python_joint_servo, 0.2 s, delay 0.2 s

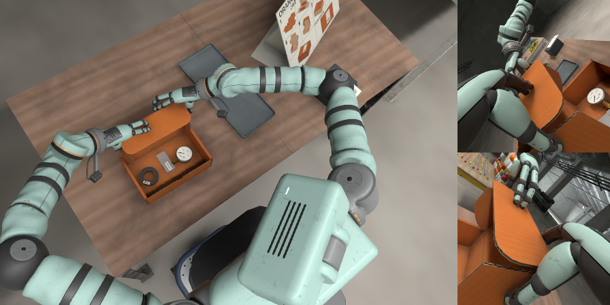R joints 66 56 -66 99 98 -29 -2, 536 -67 201, 15 36 -92, 51 77 38, 81, tips 13 -8 102, 18 91 104, 4 90 105. L joints 100 56 -111 88 -10 43 66, 514 75 223, 9 -34 -94, 5 94 -33, 81, tips 13 8 103, 18 -89 104, 3 -90 105. Torso joints 291. Base. Camera 116 181 1179, 21 -29 -93, -60 -79 12
right.servo_j([1.148, 0.986, -1.147, 1.723, 1.713, -0.511, -0.028])
right.gripper.move(0.081)
right.move_thumb(0.013, -0.008, 0.102)
right.move_index(0.018, 0.091, 0.104)
right.move_middle(0.004, 0.090, 0.105)
left.servo_j([1.749, 0.970, -1.933, 1.532, -0.178, 0.746, 1.155])
left.gripper.move(0.081)
left.move_thumb(0.013, 0.008, 0.103)
left.move_index(0.018, -0.089, 0.104)
left.move_middle(0.003, -0.090, 0.105)
torso.move(0.291)
base.move(0.000, 0.000, 0.000)

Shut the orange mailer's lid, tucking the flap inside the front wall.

right.servo_j([1.118, 0.992, -1.125, 1.742, 1.740, -0.497, -0.101])
right.move_thumb(0.015, -0.006, 0.103)
right.move_index(0.019, 0.094, 0.101)
left.servo_j([1.747, 0.984, -1.932, 1.571, -0.182, 0.715, 1.147])
left.move_thumb(0.013, 0.006, 0.103)
left.move_index(0.017, -0.090, 0.104)
left.move_middle(0.003, -0.088, 0.105)
